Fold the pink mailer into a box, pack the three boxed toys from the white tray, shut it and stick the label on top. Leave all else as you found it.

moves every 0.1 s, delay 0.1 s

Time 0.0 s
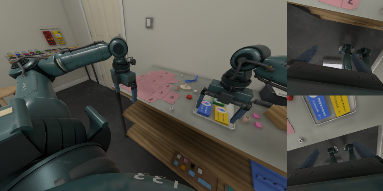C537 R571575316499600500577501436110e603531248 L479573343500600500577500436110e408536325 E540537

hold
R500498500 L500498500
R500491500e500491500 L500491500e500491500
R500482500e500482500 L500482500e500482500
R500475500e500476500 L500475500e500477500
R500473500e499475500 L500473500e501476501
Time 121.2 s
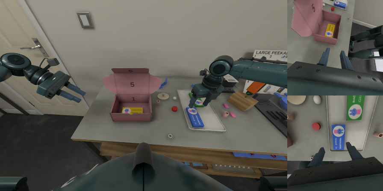C543 R572595331500600500599500511070e624532275 L430577327570572501500500400034e370536256 E500543

R507500499500511500500
R503500500500504500500
hold
hold
R500518499500499500500
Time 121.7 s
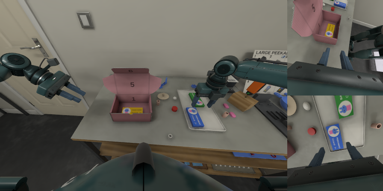C543 R574595331500600500600500497070e624532274 L430577327570572501500500400034e370536256 E500543

R501535498e498508504
R501539498499499500500
R501531499500499500500
R500525499
R500521500
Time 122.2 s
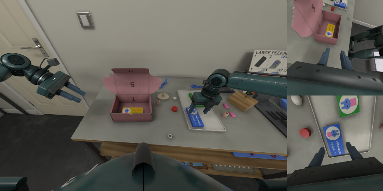C543 R575611330500600500600500498070e624537276 L430577327570572501500500400034e370536256 E500543

R500516500
R500513500500500500497
R500508500
R500505500500500500497
R500504500
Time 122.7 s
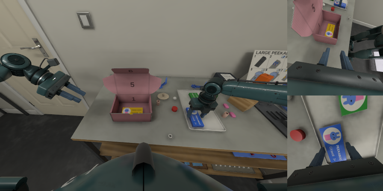C543 R575618330500600500600500499063e623539277 L430577327570572501500500400034e370536256 E500543

R500504500
hold
hold
R500500500500500500497
hold
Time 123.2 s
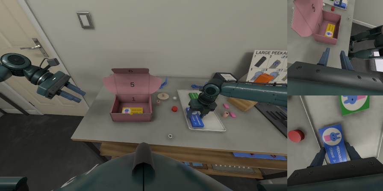C543 R575619330500600500600500499060e623540277 L430577327570572501500500400034e370536256 E500543

R500500500500500500497
hold
R500500500500500500497
hold
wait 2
R500487500
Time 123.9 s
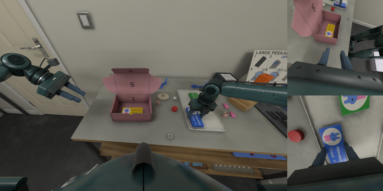C543 R575619330500600500600500499057e623540277 L430577327570572501500500400034e370536256 E500543

R500472500
R498458501e504484493
R496454500500499500500e501482496
R492463501500494500500
R489476501500489500500
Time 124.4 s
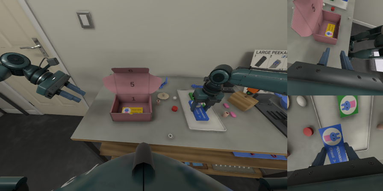C543 R573599330500600500600500502057e624533275 L430577327570572501500500400034e370536256 E500543

R489488502500485500500
R490494502500483500500
R491496502500481500500
R490497501500481500500
R490498501500481500500
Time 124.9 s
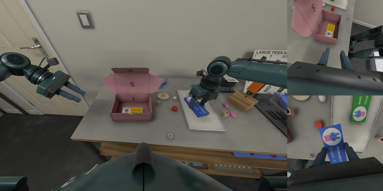C543 R568595331500600500595500533057e621531278 L430577327570572501500500400034e370536256 E500543

R489499501500481500500
R488499502500481500500e493496509
R487500502500481500500
R487500502500481500500
R488501501500481500500
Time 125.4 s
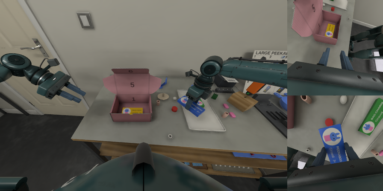C543 R561596332500600500578500563057e618531283 L430578327570572501500500400034e370536256 E500543

R487500501500481500500
R487500501500482500500
R486500502500482500500
R486500502501481500500
R486500502501481500500e490496509
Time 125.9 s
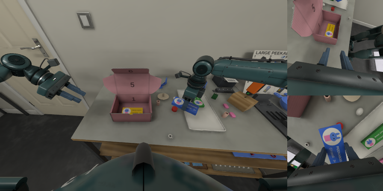C543 R554596333500600500551500586057e614531287 L430578327570572500500500400034e370536256 E500543

R485500502500481500500
R485500502500481500500
R484500501500481500500
R484500501500481500500
R482500501500482500500
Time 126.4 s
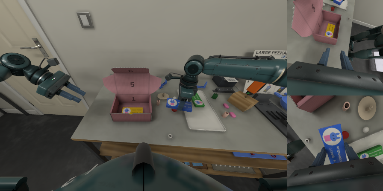C543 R546596333500600500519500598057e609530292 L430577327570572501500500400034e370536256 E500543

R478500502500484500500
R471500502500487500500
R460500502500493500500e470496520
R451499502
R446499503
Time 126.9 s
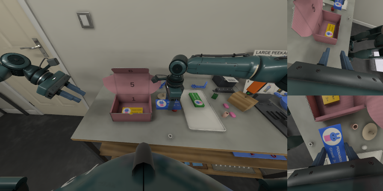C543 R528596334500600500500500600057e595530302 L430577327570572501500500400034e370536256 E500543

R445500503
R445500502
R446499502e450499514
R448499502e451498510
R450499502
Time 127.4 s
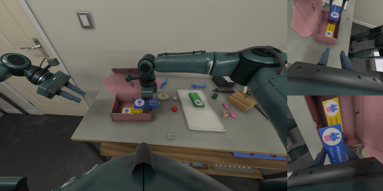C543 R499596335501600500500500600057e569530310 L430577327570572501500500400034e370536256 E500543

R457499501
R466499501
R480500501
hold
hold
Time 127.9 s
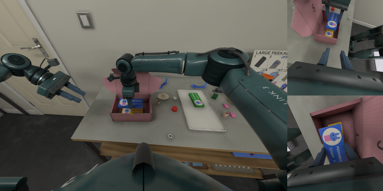C543 R484596335500600500500500600057e555532311 L430578327570572501500500400034e370536256 E500543

hold
hold
R500515502
R500530505
R501534505e496517501
